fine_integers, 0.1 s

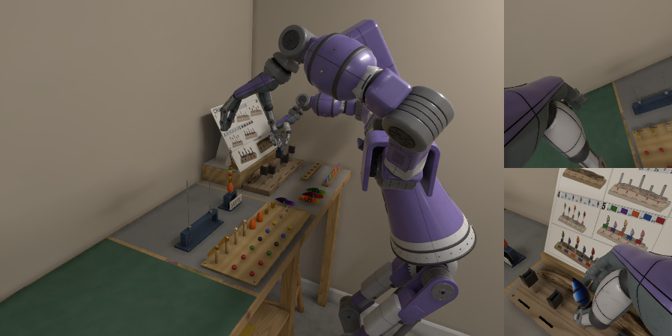R 459 -473 171, -9 49 -87, 99 0 -11, 35, tips 16 22 124, 24 72 125, 7 72 126, -10 40 66. L 433 299 463, 0 0 -100, -100 0 0, 96, tips 15 12 123, 21 -106 124, 4 -106 125, -13 -107 122. Base. Camera 249 1140 711, 19 -90 -38, -98 -22 3
45885,-47333,17132,-19232,-18656,-3965,3530,1551,2191,12435,2379,7207,12517,670,7234,12556,-988,3986,6562,43305,29854,46282,-22211,22213,-34,9600,1501,1198,12308,2111,-10566,12424,401,-10619,12530,-1256,-10691,12154,0,0,0

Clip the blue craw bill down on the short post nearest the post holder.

45963,-46971,17276,-21624,-19210,-1971,3572,1562,2182,12436,2379,7251,12514,670,7286,12552,-987,4001,6528,43342,29864,46268,-22211,22211,-35,9600,1500,1198,12308,2112,-10566,12424,401,-10620,12530,-1256,-10691,12154,0,-3,1
